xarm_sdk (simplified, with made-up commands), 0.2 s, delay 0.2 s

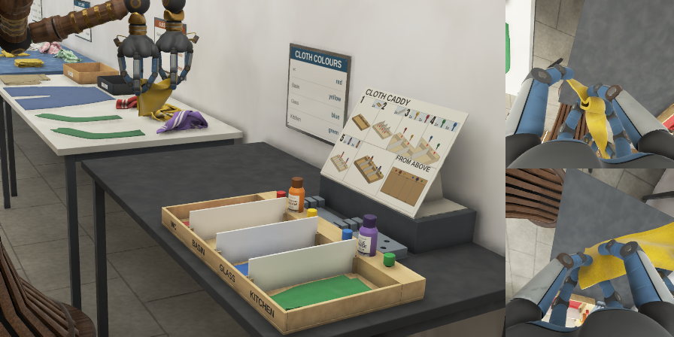R 484 22 1106, 0 -1 -100, 93 -38 0, 0, tips 0 -6 176, 36 0 181, 0 14 178, -36 0 181. L 646 116 1107, 0 -1 -100, 93 -38 0, 0, tips 0 6 176, 54 0 183, -1 -13 178, -52 0 183. Base. Camera -211 -2186 1521, 44 85 -29, 89 -45 3
right.set_servo_cartesian([484.5, 22.2, 1106.3, 179.9, 0.3, 67.8])
right.set_gripper_position(0)
right.move_thumb(0.0, -5.6, 176.0)
right.move_index(35.6, -0.3, 181.0)
right.move_middle(0.2, 13.8, 177.8)
right.move_ring(-36.0, 0.0, 180.6)
left.set_servo_cartesian([646.1, 116.1, 1107.2, 179.8, 0.2, 67.8])
left.set_gripper_position(0)
left.move_thumb(0.0, 5.9, 176.1)
left.move_index(54.5, 0.3, 182.8)
left.move_middle(-0.8, -13.3, 177.8)
left.move_ring(-52.0, -0.3, 183.0)
base.move(0.0, 0.0, 0.0)

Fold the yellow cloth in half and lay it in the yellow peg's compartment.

right.set_servo_cartesian([486.0, 17.5, 1105.7, 180.0, -0.2, 67.8])
right.move_thumb(0.0, 3.8, 169.7)
right.move_index(28.1, -0.3, 179.4)
right.move_middle(0.2, 2.2, 172.0)
right.move_ring(-27.0, 0.0, 178.6)
left.set_servo_cartesian([648.1, 110.8, 1106.6, 180.0, -0.1, 67.8])
left.move_thumb(0.0, -2.8, 170.0)
left.move_index(35.1, 0.3, 180.3)
left.move_middle(0.2, 1.7, 169.8)
left.move_ring(-32.0, -0.3, 179.8)
base.move(17.4, -84.1, -5.8)
